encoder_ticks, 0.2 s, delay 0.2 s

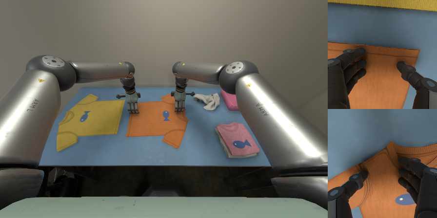R joints 97 2 -129 49 -64 30 -41, 672 -102 19, -1 0 -100, -100 -5 1, 58, tips 0 -37 145, 23 38 147, 0 38 147, -23 38 147. L joints 100 17 -128 63 -62 24 -38, 655 206 19, -2 0 -100, 100 6 -2, 57, tips 0 37 144, 23 -39 146, 0 -38 146, -23 -39 146. Torso joints 659. Base. Head 0 49. Camera 133 1 603, 66 0 -75, 0 -100 0
3150,2069,583,2609,1325,2391,1583,58,0,-37,145,23,38,147,0,38,147,-23,38,147,3187,2243,587,2769,1339,2325,1620,57,0,37,144,23,-39,146,0,-38,146,-23,-39,146,659,0,0,2048,2049,2602

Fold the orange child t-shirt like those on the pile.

3147,2065,579,2604,1324,2397,1581,28,0,-22,142,23,27,145,0,27,145,-23,27,145,3184,2243,586,2767,1340,2325,1619,25,0,19,142,23,-25,145,0,-23,145,-23,-24,145,659,0,0,2048,2051,2602
